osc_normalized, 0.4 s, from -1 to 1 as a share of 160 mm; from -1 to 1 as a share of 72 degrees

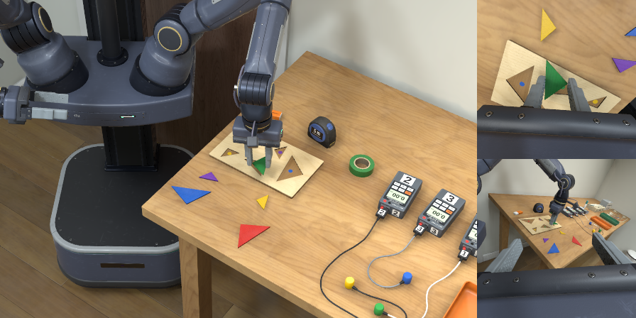R 451 -33 258, -11 98 -19, 89 18 41, 110. L 419 409 60, 1 7 -100, -22 -97 -7, 35. Camera 1767 343 1434, -70 1 -71, 0 100 1

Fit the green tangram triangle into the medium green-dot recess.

[0.000, 0.001, 0.000, 0.000, 0.000, 0.000, -1.00, -0.137, 0.119, -0.054, 0.009, 0.036, -0.438, 0.44]
